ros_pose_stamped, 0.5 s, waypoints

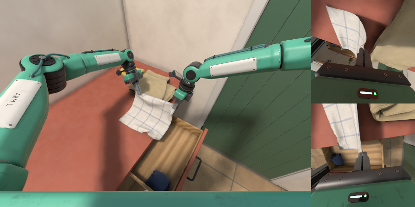R 556 -103 949, -7 26 -96, 81 -55 -21, 2. L 682 96 932, -43 -32 -85, 81 -54 -21, 2. Base. Head 0 48. Camera 136 -1 1445, 66 0 -75, 0 -100 0
right_pose: {position: {x: 0.5561, y: -0.1033, z: 0.9492}, orientation: {x: -0.879, y: -0.456, z: -0.029, w: 0.133}}
right_gripper: {position: 0.0018}
left_pose: {position: {x: 0.6823, y: 0.0957, z: 0.9324}, orientation: {x: 0.834, y: 0.477, z: -0.275, w: 0.033}}
left_gripper: {position: 0.0018}
base: {forward: 0.0000, left: 0.0000, turn_left: 0.000}
head: {pan: -0.001, tilt: 0.839}

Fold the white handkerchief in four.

right_pose: {position: {x: 0.5584, y: -0.1048, z: 0.9483}, orientation: {x: -0.880, y: -0.455, z: -0.027, w: 0.134}}
right_gripper: {position: 0.0000}
left_pose: {position: {x: 0.6842, y: 0.0946, z: 0.9308}, orientation: {x: 0.835, y: 0.477, z: -0.274, w: 0.033}}
left_gripper: {position: 0.0000}
base: {forward: 0.0000, left: -0.0001, turn_left: 0.000}
head: {pan: -0.003, tilt: 0.839}
